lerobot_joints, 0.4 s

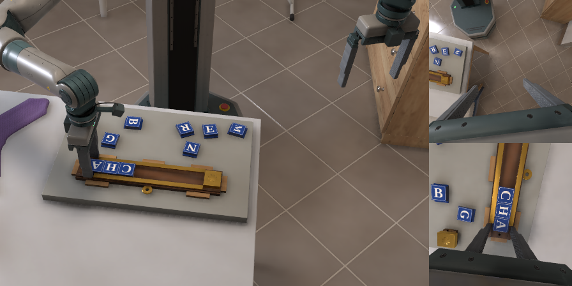R joints 57 56 -56 98 73 -97 147, 592 -412 55, 0 0 -100, 93 -37 0, 57. L joints 108 34 -95 76 -77 99 -138, 699 256 319, 0 0 -100, 0 100 0, 128. Torso joints 675. Base. Camera 1513 -417 1133, -63 23 -74, 28 96 6
{"right_j1.pos": 56.6, "right_j2.pos": 56.3, "right_j3.pos": -56.1, "right_j4.pos": 98.3, "right_j5.pos": 73.0, "right_j6.pos": -97.4, "right_j7.pos": 147.2, "right_grip.pos": 44, "left_j1.pos": 108.0, "left_j2.pos": 34.2, "left_j3.pos": -95.0, "left_j4.pos": 75.6, "left_j5.pos": -77.0, "left_j6.pos": 98.6, "left_j7.pos": -138.2, "left_grip.pos": 100, "t1.pos": 674.9, "forward.pos": 0.0, "left.pos": 0.0, "turn_left.pos": 0.0}

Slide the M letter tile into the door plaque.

{"right_j1.pos": 59.4, "right_j2.pos": 56.0, "right_j3.pos": -57.2, "right_j4.pos": 100.6, "right_j5.pos": 74.8, "right_j6.pos": -99.0, "right_j7.pos": 147.1, "right_grip.pos": 44, "left_j1.pos": 108.0, "left_j2.pos": 34.2, "left_j3.pos": -95.0, "left_j4.pos": 75.6, "left_j5.pos": -77.0, "left_j6.pos": 98.6, "left_j7.pos": -138.2, "left_grip.pos": 100, "t1.pos": 675.0, "forward.pos": 0.2, "left.pos": 0.0, "turn_left.pos": 0.0}
